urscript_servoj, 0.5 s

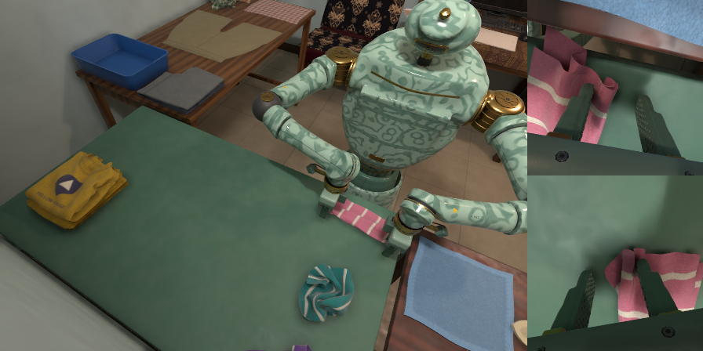R joints 101 28 -93 106 -129 103 136, 499 -84 775, 0 0 -100, -100 -1 0, 44. L joints 96 32 -87 102 115 -109 14, 527 124 774, 0 0 -100, 100 0 0, 44. Torso joints 168. Base. Camera 1053 -38 1541, -57 -29 -77, -49 87 3
servoj([1.7587, 0.4817, -1.6308, 1.8457, -2.2571, 1.7943, 2.3761]) # right
rq_move(154) # right
servoj([1.6750, 0.5643, -1.5144, 1.7823, 2.0080, -1.8955, 0.2516]) # left
rq_move(153) # left
set_torso([0.168])
set_base([0.000, 0.000, 0.0000])

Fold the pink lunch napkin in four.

servoj([1.8477, 0.4826, -1.5932, 1.8475, -2.1961, 1.8684, 2.3353]) # right
servoj([1.7680, 0.5648, -1.4907, 1.7840, 2.1376, -1.9737, 0.2908]) # left
set_base([0.000, 0.000, -0.0006])
